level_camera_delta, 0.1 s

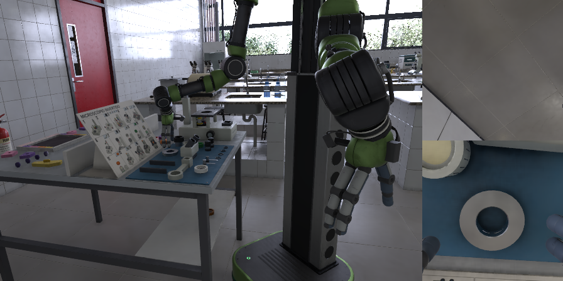R -218 371 1341, 0 100 -2, -9 -2 -100, 98, tips 0 -58 145, 12 57 147, -12 57 147. L 257 263 449, 0 100 0, 87 0 50, 126, tips 0 75 145, 12 -74 147, -12 -74 147. Base. Camera 438, -1 27 96, 100 4 0

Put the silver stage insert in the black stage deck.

R500509500500500500496t500504500i500497500m500497500 L500500500 B500500500
